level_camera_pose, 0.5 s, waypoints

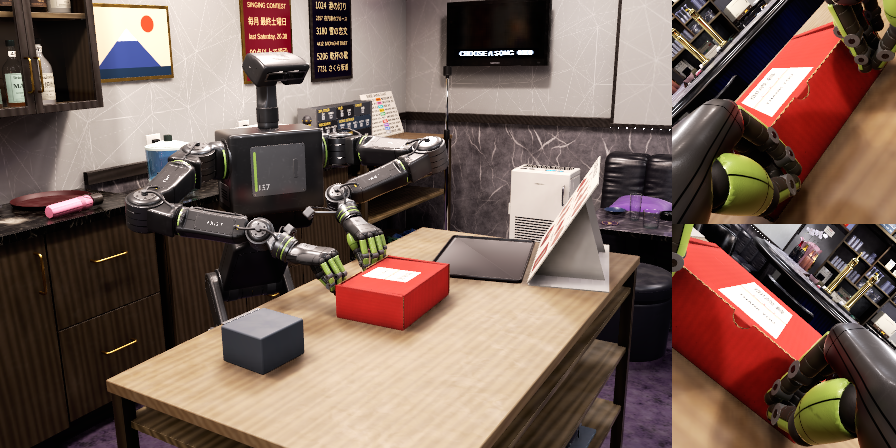R -9 544 1526, 45 88 -17, 82 -48 -30, 0, tips 14 40 124, 22 49 125, 5 50 125, -12 51 122, -28 53 109. L 62 541 1663, 18 94 -31, -42 35 83, 0, tips 15 -44 124, 22 -54 125, 4 -50 125, -13 -51 122, -27 -53 109. Base. Camera 592, -1 25 97, 100 3 0
R498636632545588483582452470000t500500500i500500500m500500500r500500500l500500500 L515635666518594469458535583000t500500500i500500500m500500500r500500500l500500500 B500500500

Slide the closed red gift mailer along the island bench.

R514636621549585481580447471000t501503499i501502500r500501500l500499500 L532635655521591464459542581000t500497499i499503499m500501499r500499500l500499500
